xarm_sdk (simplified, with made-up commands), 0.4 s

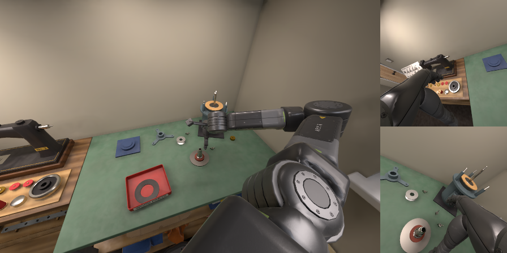R 351 -456 158, 7 1 -100, 68 -73 4, 96, tips 15 -22 118, 21 115 118, 4 116 120, -12 116 116, -28 113 96. L 529 146 419, 0 0 -100, -100 0 0, 96, tips 15 12 123, 21 -106 124, 4 -106 125, -13 -107 122, -28 -104 102. Base. Head -44 40. Camera 56 -61 650, 54 -53 -65, -69 -72 1
right.set_servo_cartesian([350.6, -455.9, 158.4, 177.7, -3.3, 43.2])
right.set_gripper_position(850)
right.move_thumb(15.3, -21.6, 117.6)
right.move_index(20.7, 115.3, 118.4)
right.move_middle(4.2, 115.7, 119.6)
right.move_ring(-12.4, 116.1, 115.8)
right.move_little(-28.3, 113.5, 95.6)
left.set_servo_cartesian([529.4, 146.0, 418.7, 179.9, 0.1, -90.0])
left.set_gripper_position(850)
left.move_thumb(15.1, 12.0, 123.1)
left.move_index(21.1, -105.6, 124.2)
left.move_middle(4.0, -106.2, 125.3)
left.move_ring(-12.5, -106.9, 121.5)
left.move_little(-28.1, -104.4, 102.2)
base.move(0.0, 0.0, 0.0)
head.move(-44.0, 40.3)

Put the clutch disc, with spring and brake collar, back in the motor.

right.set_servo_cartesian([356.4, -428.9, 109.7, 179.8, -0.2, 49.0])
right.move_thumb(15.2, -21.8, 117.5)
right.move_middle(4.3, 115.8, 119.6)
right.move_ring(-12.4, 115.9, 115.8)
right.move_little(-28.2, 113.6, 95.7)
left.set_servo_cartesian([530.3, 146.0, 418.3, 179.9, 0.1, -90.0])
